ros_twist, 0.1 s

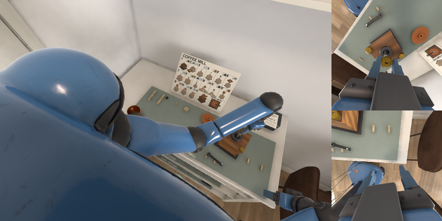R 415 -291 173, 23 11 -97, 43 -90 0, 69. L 574 -30 236, 0 0 -100, 67 74 0, 33. Base. Camera 82 48 882, 40 37 -84, 67 -74 0

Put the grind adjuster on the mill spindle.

right_twist: {linear: {x: 0.000, y: 0.000, z: 0.000}, angular: {x: 0.00, y: 0.00, z: 0.00}}
right_gripper: {position: 0.069}
left_twist: {linear: {x: 0.034, y: -0.034, z: -0.003}, angular: {x: 0.00, y: 0.00, z: 0.00}}
left_gripper: {position: 0.027}
cmd_vel: {linear: {x: 0.000, y: 0.000}, angular: {z: 0.00}}
